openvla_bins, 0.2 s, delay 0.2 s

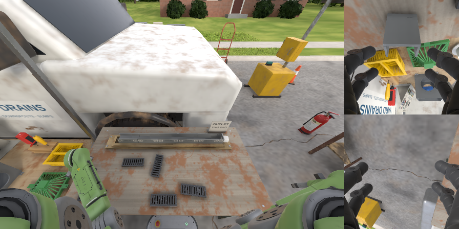R 640 345 523, 42 52 74, -91 26 33, 95, tips 19 -55 147, 18 56 147, -18 56 147, -18 -55 147. L -549 320 691, -50 50 70, -28 68 -68, 73, tips 18 44 146, 18 -45 146, -18 -45 146, -18 46 147. Base. Head 0 45. Camera 1655, 0 -71 -71

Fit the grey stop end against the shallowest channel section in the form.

128 128 128 128 128 128 194 128 128 128 128 128 128 128 128 128 128 128 128 126 130 131 128 128 128 104 128 123 128 128 130 128 128 130 128 128 125 128 128 128 128 128 128
